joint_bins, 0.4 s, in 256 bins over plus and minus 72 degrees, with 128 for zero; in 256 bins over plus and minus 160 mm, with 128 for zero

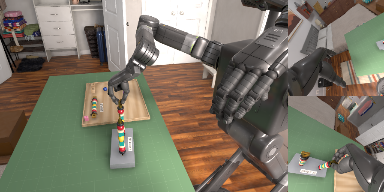R joints 115 50 -106 120 68 -93 101, 456 -237 211, 0 0 -100, 83 -56 0, 6, tips 15 35 124, 23 56 125, 6 56 125, -10 42 56, -22 41 51. L joints 131 54 -76 113 98 -104 60, 363 219 438, 0 0 -100, -100 0 0, 96, tips 15 12 123, 21 -106 124, 4 -106 125, -13 -107 122, -28 -104 102. Torso joints 321. Base. Camera 665 437 643, -37 -78 -51, -91 43 0

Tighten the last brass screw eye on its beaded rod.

126 150 131 127 142 173 43 95 128 117 128 129 141 128 128 140 128 128 127 134 127 127 131 128 128 128 128 128 128 128 255 128 128 128 128 128 128 128 128 128 128 128 128 128 128 128 128 128 128 128
